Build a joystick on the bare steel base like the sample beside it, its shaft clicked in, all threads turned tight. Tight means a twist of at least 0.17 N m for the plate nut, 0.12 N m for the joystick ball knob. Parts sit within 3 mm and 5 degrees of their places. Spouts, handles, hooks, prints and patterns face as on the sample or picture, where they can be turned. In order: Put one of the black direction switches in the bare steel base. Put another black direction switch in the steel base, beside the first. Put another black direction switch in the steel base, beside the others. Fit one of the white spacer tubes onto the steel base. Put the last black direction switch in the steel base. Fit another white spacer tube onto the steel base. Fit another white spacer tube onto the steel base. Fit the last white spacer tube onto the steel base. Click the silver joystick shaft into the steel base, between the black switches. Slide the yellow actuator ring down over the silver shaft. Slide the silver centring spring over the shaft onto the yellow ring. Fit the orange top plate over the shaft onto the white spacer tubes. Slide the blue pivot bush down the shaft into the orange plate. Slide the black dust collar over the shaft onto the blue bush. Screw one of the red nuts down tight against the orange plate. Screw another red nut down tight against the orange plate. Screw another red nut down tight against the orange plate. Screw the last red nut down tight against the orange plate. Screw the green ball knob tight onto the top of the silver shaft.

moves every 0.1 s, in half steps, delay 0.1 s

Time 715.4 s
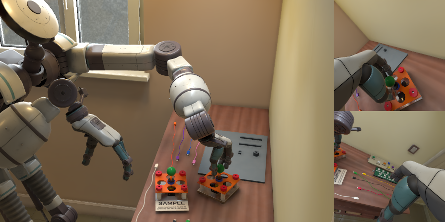C527 R461686527500600500592500461119t521486652i530630654m506630655e349691491 L552738601500600500444499417043t521474653i533411655m509410654e506660688

L500500500503474501500t500499500i500502500m500501500
Lt500499500i500501500
L501500502502498499500t500493498i500505499m500503499
Lt500499500i500501500m500500501
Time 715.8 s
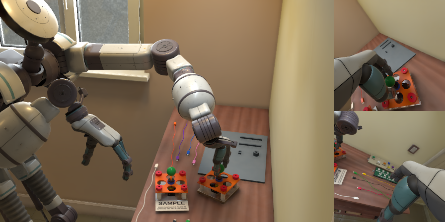C527 R461686527501600500592500461119t521486652i530630654m506630655e349690491 L552738601499600501458500409038t521471653i533413655m509411654e504656680

Lt500499500i500501500m501500500
Lt500496500i500502500m500502500
Lt500502500i500499500m500501500
Lm500501500
L499500498
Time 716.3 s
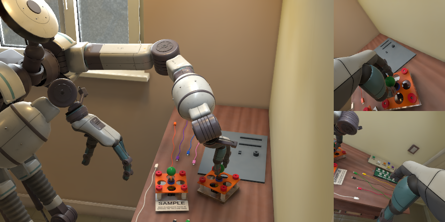C527 R461686527501600500592500461119t521486652i530630654m506630655e349690491 L552738601499600501458501409031t522466653i534415654m509414654e504656680

hold
hold
hold
L498500501500514500500t500498500i500503500m500503500
